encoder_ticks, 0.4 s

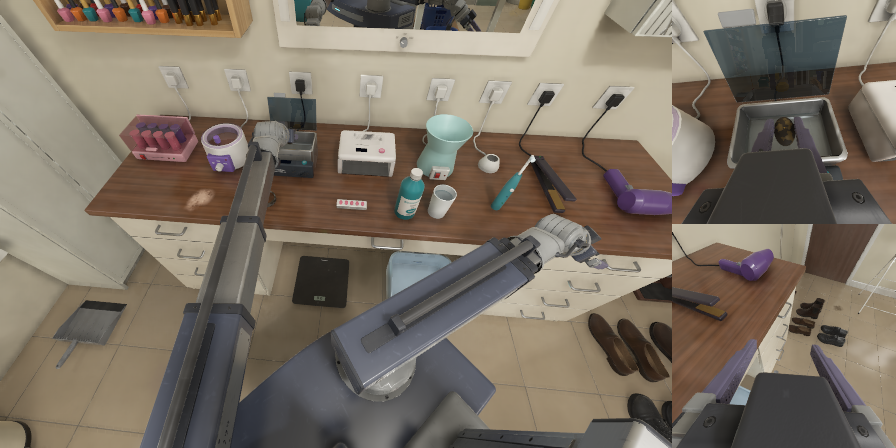R joints 101 3 9 -20 -38 25, -113 -750 128, -36 -73 -59, -90 44 0, 80. L joints -41 152 178 6 -38 -7, 736 -439 121, 55 -56 -62, -71 -71 0, 29. Torso joints 559. Camera 16 -48 720, 45 -37 -81, -64 -77 0
3197,3,9,1823,1610,2329,80,1586,152,178,2113,1612,1968,29,559

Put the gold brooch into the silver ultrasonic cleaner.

3197,3,9,1823,1610,2330,80,1583,187,212,2082,1425,1995,0,559
